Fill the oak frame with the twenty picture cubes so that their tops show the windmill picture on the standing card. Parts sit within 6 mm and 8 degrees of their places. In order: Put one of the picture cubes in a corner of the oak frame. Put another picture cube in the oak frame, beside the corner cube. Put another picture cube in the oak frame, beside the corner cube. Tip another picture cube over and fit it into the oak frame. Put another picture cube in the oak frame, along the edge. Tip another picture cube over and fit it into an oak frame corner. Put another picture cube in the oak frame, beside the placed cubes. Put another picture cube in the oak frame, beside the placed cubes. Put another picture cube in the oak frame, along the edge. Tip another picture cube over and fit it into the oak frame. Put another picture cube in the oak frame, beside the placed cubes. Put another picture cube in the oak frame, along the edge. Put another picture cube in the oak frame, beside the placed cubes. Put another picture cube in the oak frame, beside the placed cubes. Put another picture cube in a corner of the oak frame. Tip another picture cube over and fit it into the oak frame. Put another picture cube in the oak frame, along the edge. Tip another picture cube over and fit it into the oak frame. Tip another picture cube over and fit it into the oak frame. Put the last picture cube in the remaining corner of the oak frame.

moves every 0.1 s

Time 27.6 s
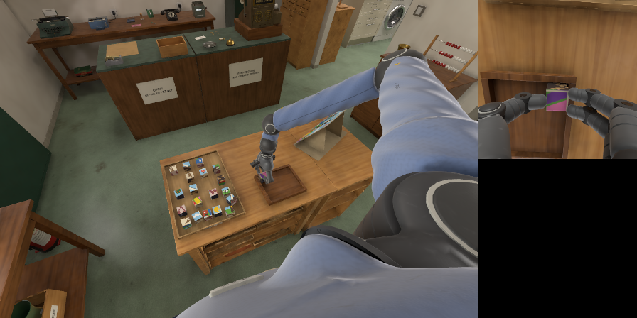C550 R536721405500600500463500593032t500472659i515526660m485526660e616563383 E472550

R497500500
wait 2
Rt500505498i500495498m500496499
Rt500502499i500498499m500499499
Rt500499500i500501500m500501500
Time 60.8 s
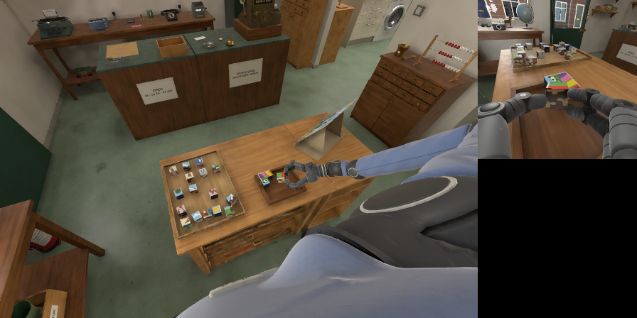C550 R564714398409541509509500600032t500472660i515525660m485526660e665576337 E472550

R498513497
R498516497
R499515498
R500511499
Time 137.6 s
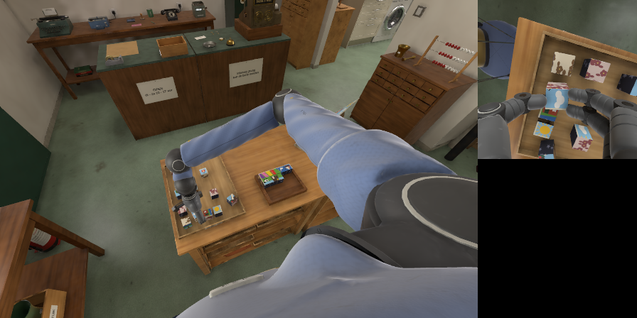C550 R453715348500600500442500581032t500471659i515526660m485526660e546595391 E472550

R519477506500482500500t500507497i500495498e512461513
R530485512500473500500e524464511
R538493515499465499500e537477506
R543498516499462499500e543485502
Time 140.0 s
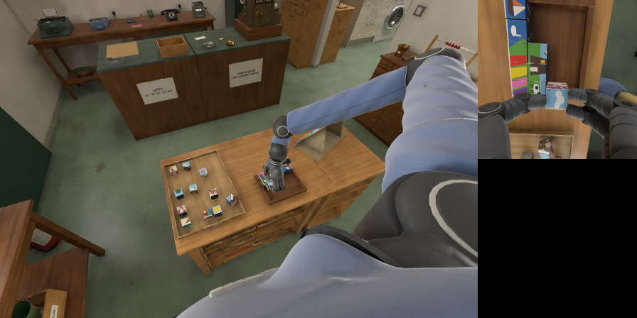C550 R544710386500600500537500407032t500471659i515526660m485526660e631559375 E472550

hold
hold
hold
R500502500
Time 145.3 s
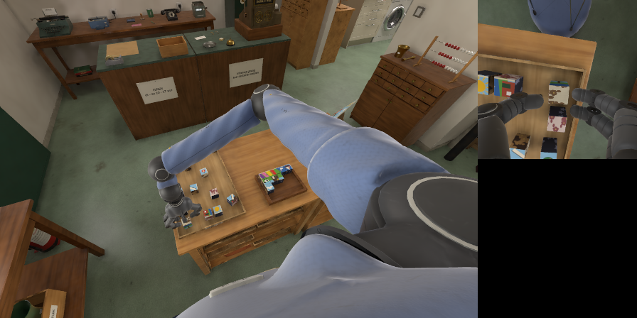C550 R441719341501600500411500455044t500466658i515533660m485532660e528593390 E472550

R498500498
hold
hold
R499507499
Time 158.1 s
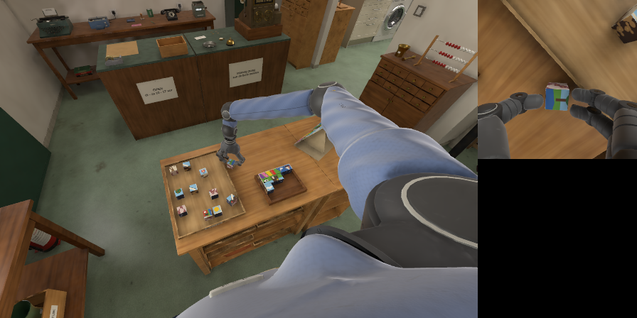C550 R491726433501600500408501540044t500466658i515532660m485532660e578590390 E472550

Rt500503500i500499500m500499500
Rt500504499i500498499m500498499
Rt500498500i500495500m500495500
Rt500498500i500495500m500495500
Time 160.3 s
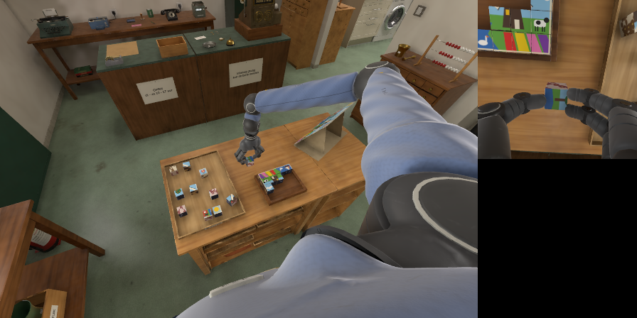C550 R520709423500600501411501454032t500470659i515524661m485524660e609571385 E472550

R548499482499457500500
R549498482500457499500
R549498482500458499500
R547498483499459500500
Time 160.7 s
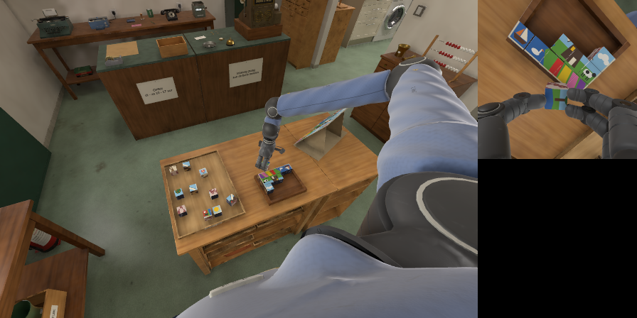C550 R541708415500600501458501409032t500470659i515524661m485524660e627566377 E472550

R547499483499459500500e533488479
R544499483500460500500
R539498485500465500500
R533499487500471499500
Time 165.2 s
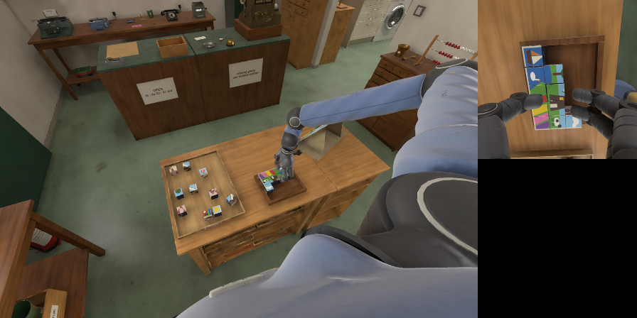C550 R556712402499600500521501402045t500466659i515533660m485533660e639563368 E472550

R448499474500523500500e470511521
R445499473500524500500e466514522
R444499472499525500500e462514523
R445498473499525500500
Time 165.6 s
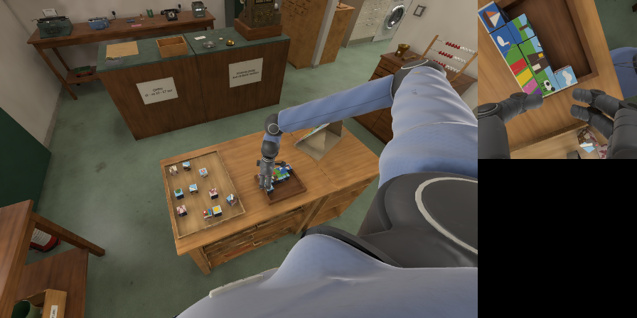C550 R533712390500600501484501401045t500466659i515533660m485533660e625568378 E472550

R444499472500525500500
R445501472500525500500
R446503473500525500500e453518518
R450508474499523500500e453519515
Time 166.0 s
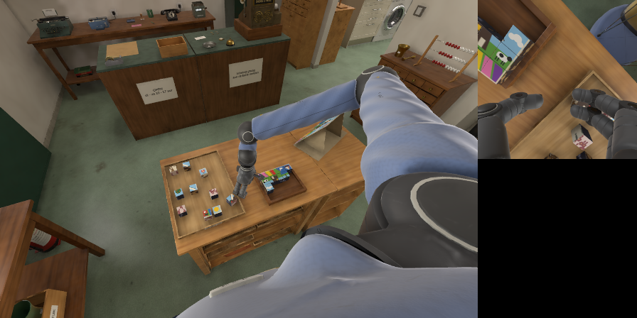C550 R509713378500600501448501415045t500466659i515533660m485533660e604576387 E472550

R458511479500519500500e460520510
R468513484500514500500e470519505
R480510490500508501500e483514501
R490506494500504501500e493507500
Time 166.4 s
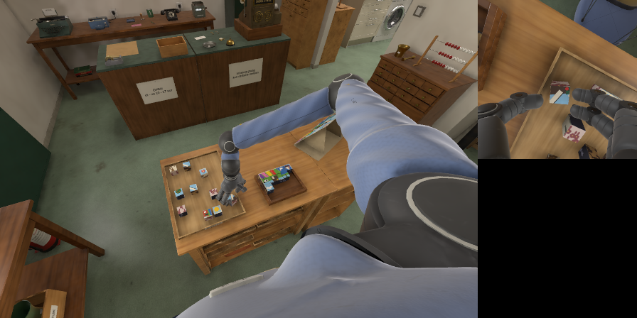C550 R495718371501600500430501428045t500466659i515533660m485533660e590584390 E472550

R497502497
R499500498500501500500
hold
hold
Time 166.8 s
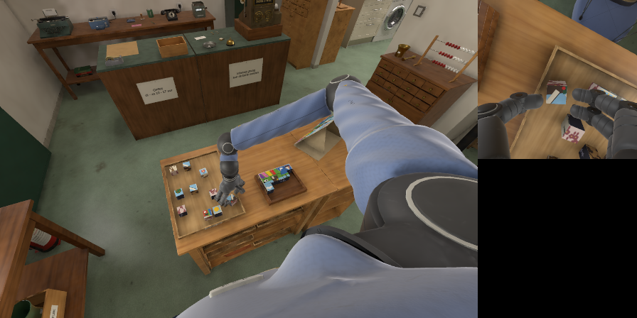C550 R493719371500600500429500430045t500466659i515533660m485533660e588584390 E472550

hold
R500506499
R500514500
R500513499
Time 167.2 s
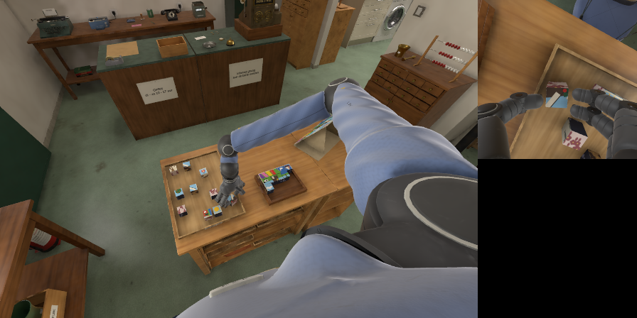C550 R493724371501600500429500430045t500466659i515533660m485533660e588586390 E472550

R500507499
hold
hold
hold
Rt500510500i500492500m500492500
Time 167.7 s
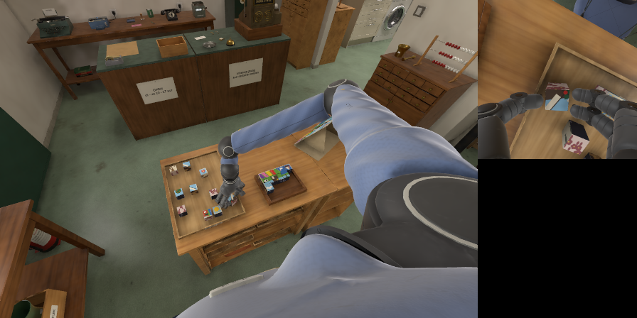C550 R494725371500600500429500430045t500466659i515533660m485533660e588588389 E472550

R499499499t500512500i500488500m500488500
Rt500508500i500492500m500492500
Rt500500498i500500499m500500499
Rt500502497
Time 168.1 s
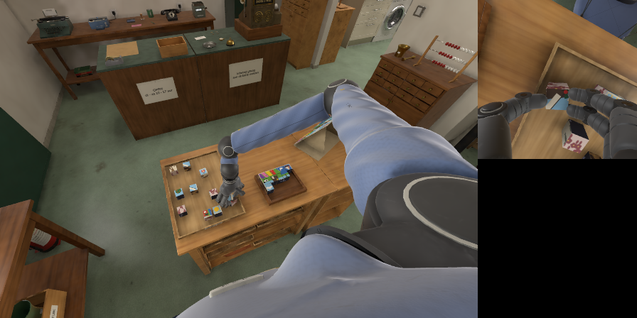C550 R493724371500600500429500430032t500472660i515526660m485527660e587588389 E472550

Rt500504498i500499499m500499499
hold
Rt500503499
R500496498
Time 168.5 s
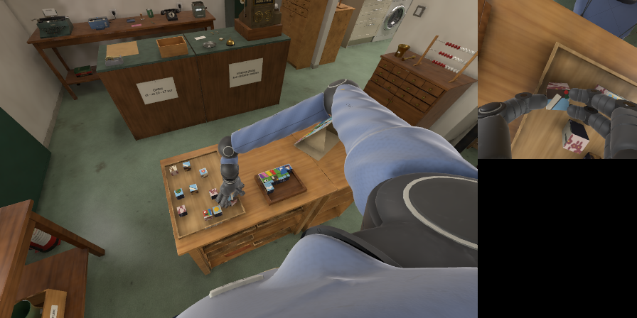C550 R493725371500600500429500430032t500473659i515527660m485527660e588588389 E472550

R500492498
R501483499500499500500
R503472500500498500500
R510467502500494500500t500504499i500496499m500496499
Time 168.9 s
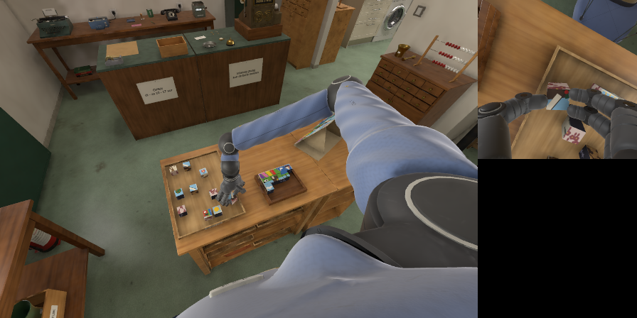C550 R494718371500600500430500429032t500473658i515527660m485527660e590584390 E472550

R521471505500488500500e524477498
R534479510500481500500t500505498i500496498m500496498e534475494
R546489513500474499500t500506497i500495498m500495498
R553496515500470499500
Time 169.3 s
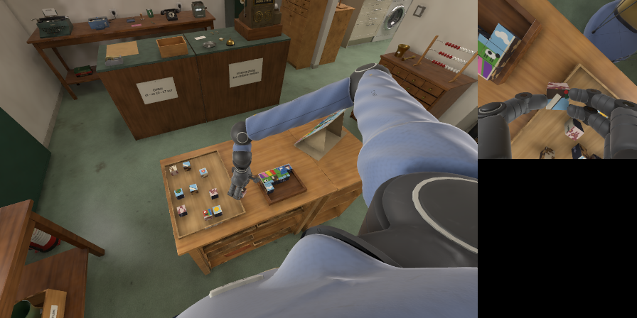C550 R509709376500600501453501412032t500473659i515527660m485527660e605574387 E472550

R556498516500469500500
R557499516500469500500
R557499516500468500500e546483475
R553498515500470500500
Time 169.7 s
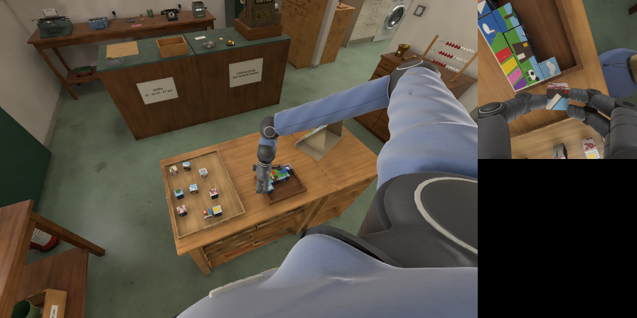C550 R534709384500600500500500400032t500473659i515527660m485527660e627567376 E472550

R547498513500473499500
R540499511501478499500
R528501507501485500500
R517502504500490500500
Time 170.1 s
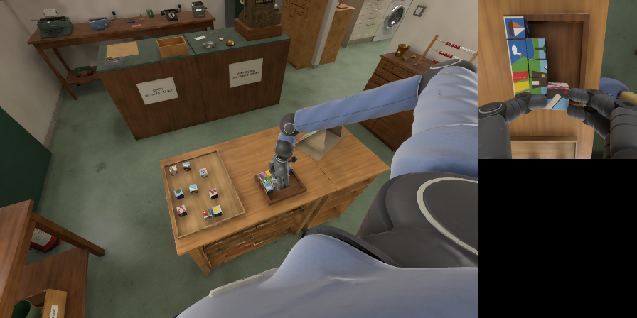C550 R552709389500600500533500406032t500473659i515527660m485527660e640563367 E472550

R506501501
hold
hold
R500498499501500500500
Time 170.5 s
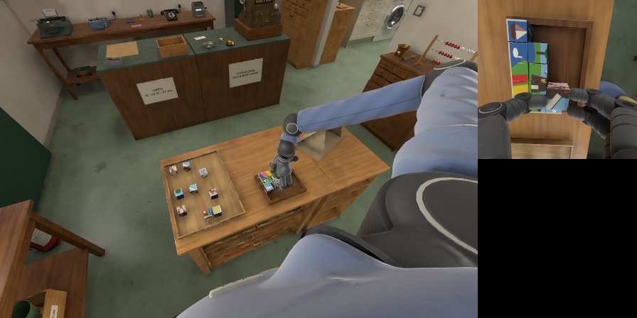C550 R553710390500600500537500407032t500473659i515527660m485527660e641563367 E472550

hold
hold
R499503500
R498508501499500500500
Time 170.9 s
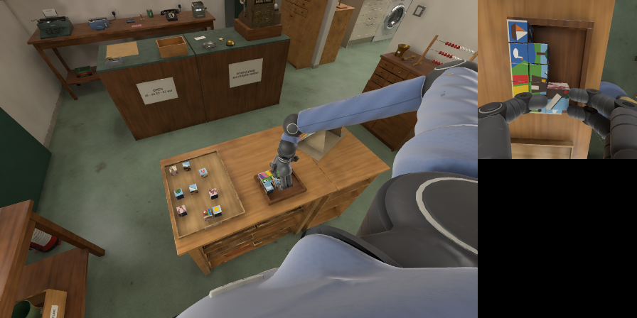C550 R553711390500600500537501407032t500473659i515527660m485527660e641563367 E472550

R499512500
R499515499e493505505
R500515499
R500512499
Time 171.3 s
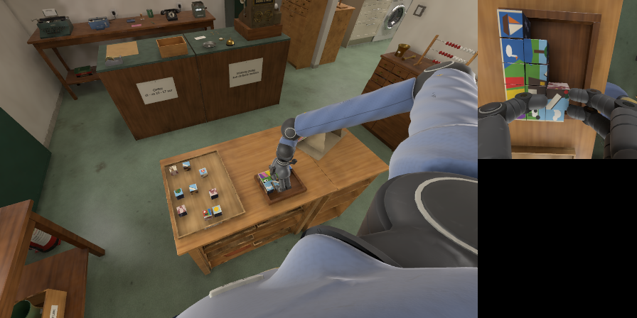C550 R553717390500600499537499407032t500473659i515527660m485527660e638565369 E472550

R499509499
R498505499
R497502500
R497500500
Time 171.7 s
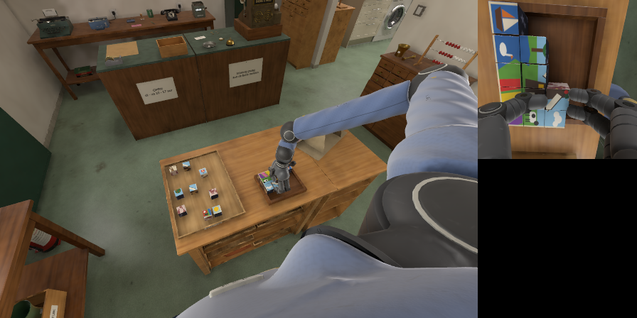C550 R553721391500600499537500407032t500473659i515527660m485527660e636567370 E472550

hold
R499499499
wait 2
Rt500503499i500497499m500497499
Rt500500501i500499500m500499500
Rt500498500i500502500m500502500
Rt500497500i500503500m500503500
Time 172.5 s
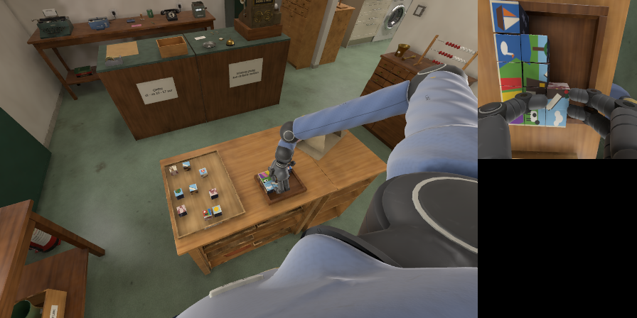C550 R552721391500600500537500407033t500472659i515528660m485528660e636567370 E472550

Rt500495500i500505500m500505500
Rt500495501
Rt500495501
hold
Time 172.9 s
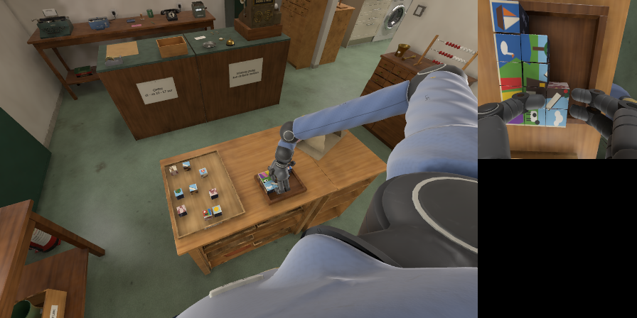C550 R552721391500600500537500407042t500468658i515532660m485532660e636567370 E472550

Rt500496501
Rt500497500
hold
hold
R499496499
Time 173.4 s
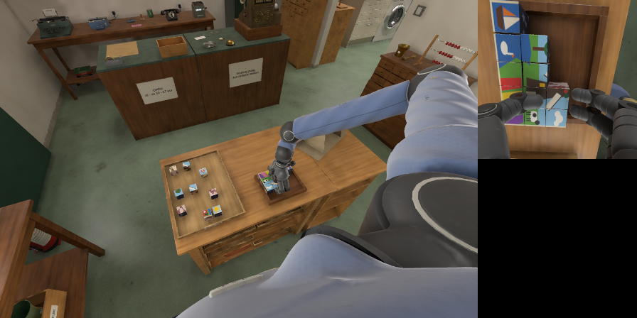C550 R552721391500600500537500407044t500465658i515532660m485532660e636567370 E472550

R499492499t500500501
R498486498
R496479497t500501500
R489479493
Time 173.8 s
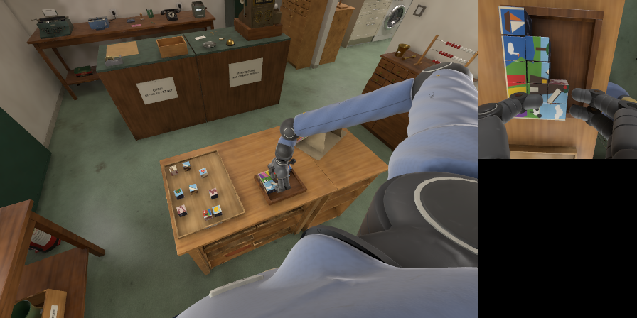C550 R551715390499600500537500407045t500465659i515532660m485532660e638565369 E472550

R479485489
R467492485e479503515
R456496480e468505522
R449498477
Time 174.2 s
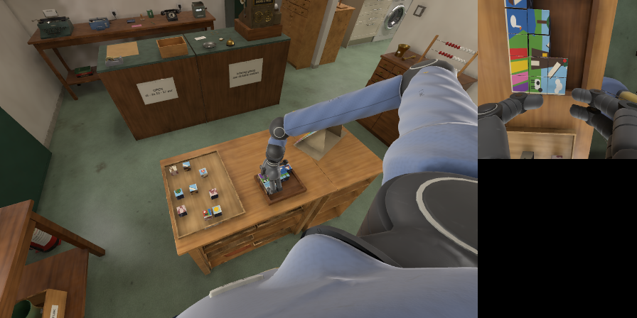C550 R537712384500600500537500407044t500466659i515532660m485532660e628566376 E472550

R446499475500501499500
R444499473
R444499473e450514522
R445499473e448513520
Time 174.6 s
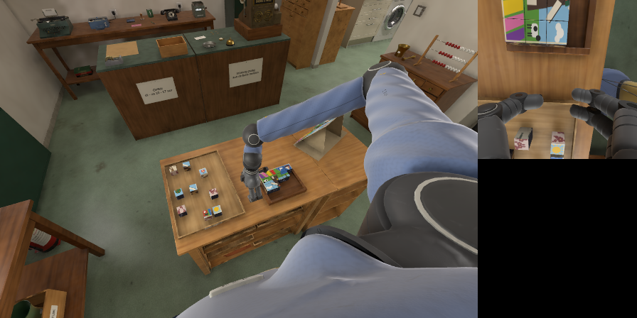C550 R514712373500600500536500407044t500466659i515532660m485532660e607572386 E472550

R444498474e445513518
R444499474500501500500e444514515
R443499473e442513513
R446502474e444514509
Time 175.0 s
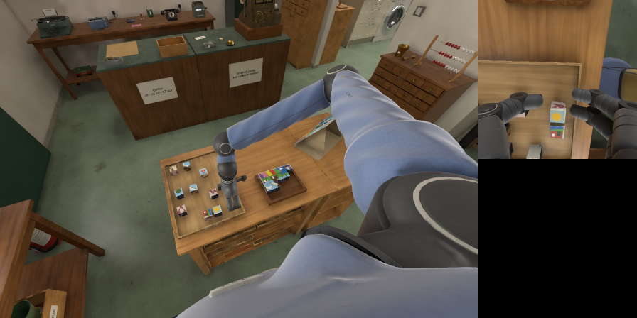C550 R489712362500600500535500406044t500466659i515532660m485532660e581578393 E472550

R447506475e444516505
R454510478e450517501
R462513482e460516499
R474512487500501501500
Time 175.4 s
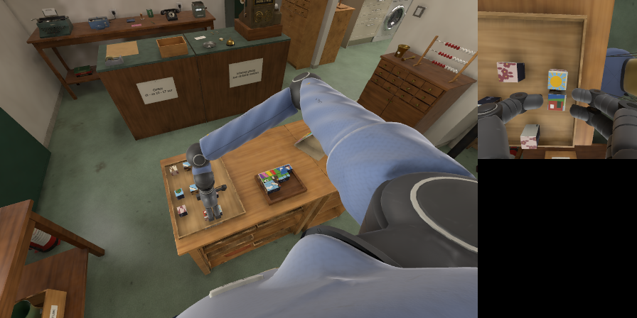C550 R469717353501600500535499406044t500466659i515532660m485532660e557585395 E472550

R486507492
R494503496
R498501498
hold
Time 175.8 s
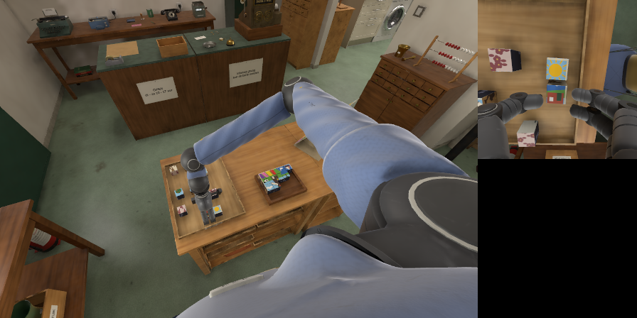C550 R465719351500600500535500406044t500466659i515532660m485532660e553588394 E472550

hold
hold
R499507499
R499514500501500500500
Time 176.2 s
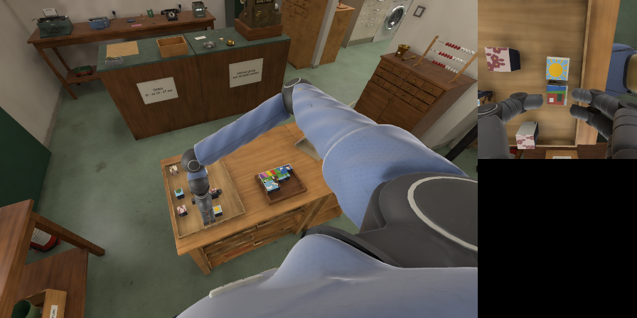C550 R465722351500600500535500406044t500466659i515532660m485532660e553589394 E472550

R500512500
R500507499
hold
hold
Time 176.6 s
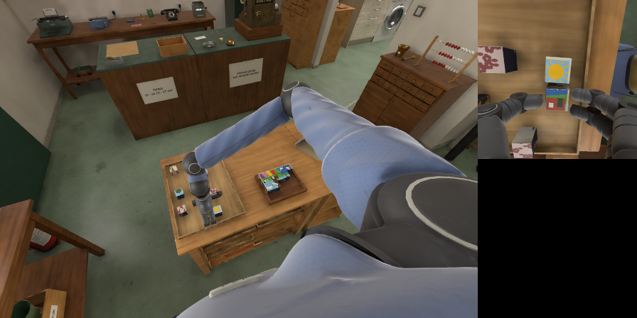C550 R465725351500600500535500406044t500466659i515532660m485532660e553592393 E472550

R500499499
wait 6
Rt500510500i500491500m500491500
Rt500502500i500499500m500499500
Rt500504499i500498499m500498499
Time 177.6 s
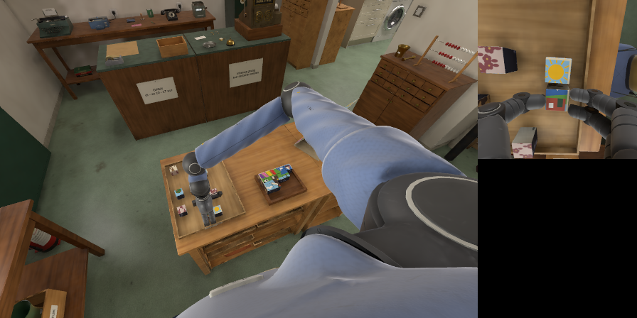C550 R465725351500600500535500406035t500471659i515528660m485528660e553592393 E472550

Rt500498500i500499500m500499500
Rt500502499i500496499m500496499
Rt500503499i500495499m500495499
Rt500505500i500495500m500495500
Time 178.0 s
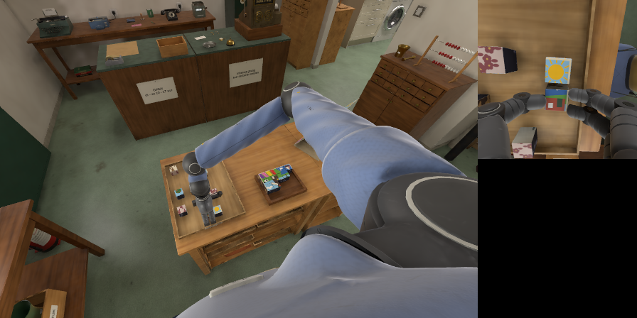C550 R465725351500600500535500406033t500471658i515526660m485526660e553592393 E472550

Rt500501500i500499500m500499500
Rt500502499i500499500m500499500
hold
Rt500504499i500497499m500497499
hold
R500497498
R500492498
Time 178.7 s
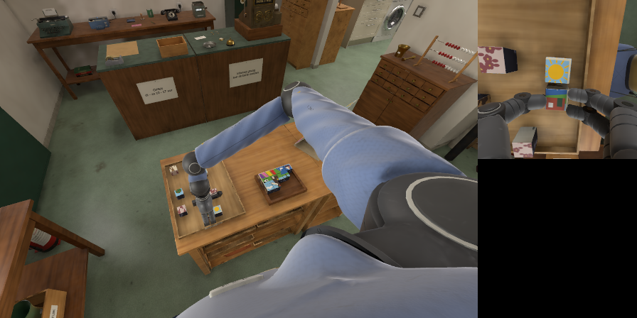C550 R465724351500600500535500406032t500471659i515526660m485526660e553591393 E472550

R500483499
R500473500
R506468502500497500500t500505498i500496499m500496499e509478506
R514472506500494500500e517476506
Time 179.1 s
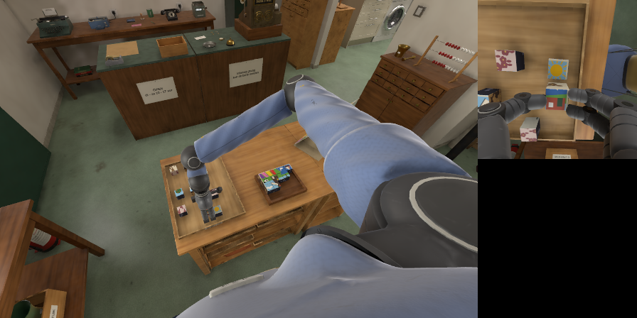C550 R466714351499600500536501407032t500471659i515526660m485526660e556585395 E472550

R526479513500490499500t500506497i500495498m500495498
R537489519500485499500
R546495524500481500500
R552498526499479500500
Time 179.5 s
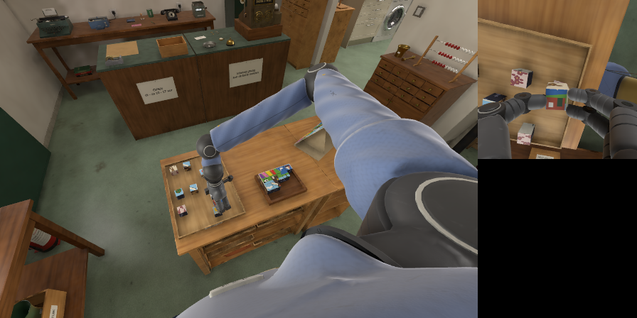C550 R482709360499600501556501417032t500471659i515526660m485526660e573577395 E472550

R555498527500478499500e560483491
R555498528500478500500t500507497i500494498m500494498e558480488
R554499527500478500500
R554499528500478500500
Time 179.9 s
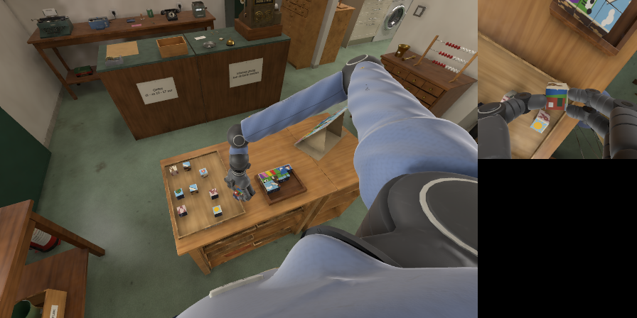C550 R506709372499600500580500441032t500471659i515526660m485526660e599569390 E472550

R555498528500478499500
R555498528501478499500e548484480
R555499528501478500500e546484478
R554498528501478500500
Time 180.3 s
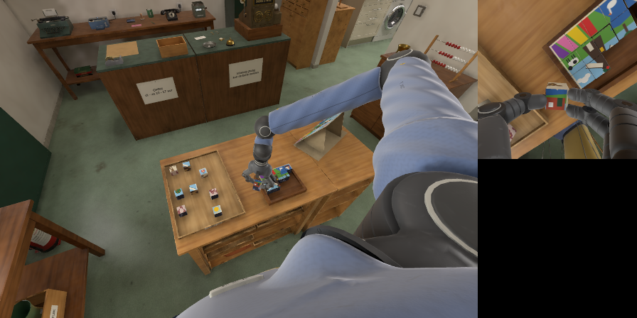C550 R530709386500600500596500471032t500471659i515526660m485526660e621562381 E472550

R555498527500478500500
R556498527500477499500
R556498528501477499500e533490477
R554498528501478500500e529491478
